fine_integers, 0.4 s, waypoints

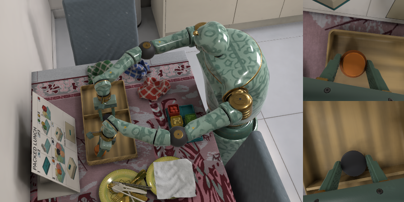R 709 -26 41, 2 27 -96, 100 -8 0, 52. L 782 155 50, 37 -8 -92, -20 -98 0, 53. Base. Camera 768 1131 1629, -15 -60 -79, -97 26 -1
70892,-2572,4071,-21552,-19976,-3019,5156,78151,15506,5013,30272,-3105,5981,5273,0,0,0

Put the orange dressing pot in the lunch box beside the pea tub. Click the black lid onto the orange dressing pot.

67833,-5349,13165,-21528,-19967,-2993,4464,75352,15658,12500,30265,-3109,5980,4609,-12,0,0
